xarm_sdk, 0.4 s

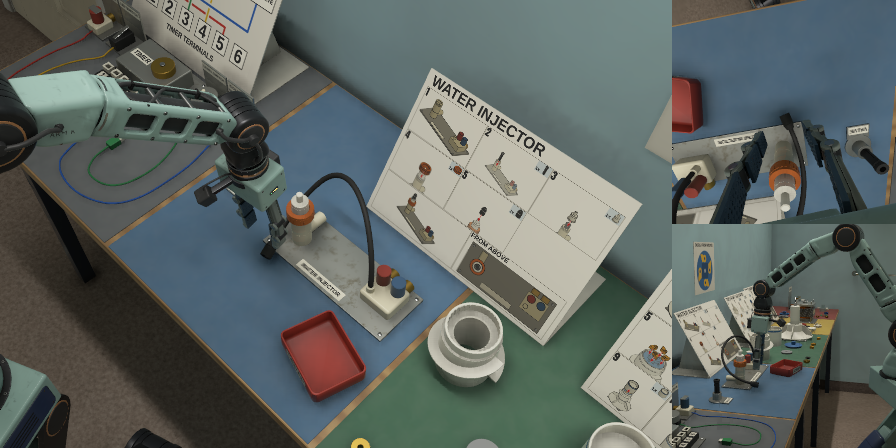R 477 -281 106, 8 -2 -100, 31 95 1, 56. Base. Camera -175 -672 1149, 55 21 -81, 37 -93 0
arm.set_servo_cartesian([477.1, -280.7, 106.0, 179.5, 4.4, 162.1])
arm.set_gripper_position(347)
base.move(0.0, 0.0, 0.0)

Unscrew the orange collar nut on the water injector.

arm.set_servo_cartesian([482.5, -291.3, 176.3, 179.3, 1.9, 121.8])
arm.set_gripper_position(408)
base.move(0.2, -0.1, 0.0)
